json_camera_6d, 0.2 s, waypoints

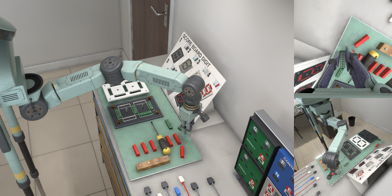R 176 139 1385, 0 74 67, -69 49 -53, 15. Base. Camera 1115, 0 -74 -67
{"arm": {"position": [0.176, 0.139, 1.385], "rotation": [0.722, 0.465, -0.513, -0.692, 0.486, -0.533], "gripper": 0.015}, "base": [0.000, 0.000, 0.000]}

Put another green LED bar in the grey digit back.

{"arm": {"position": [0.136, 0.111, 1.386], "rotation": [0.826, 0.379, -0.418, -0.564, 0.557, -0.610], "gripper": 0.010}, "base": [0.000, 0.000, 0.000]}
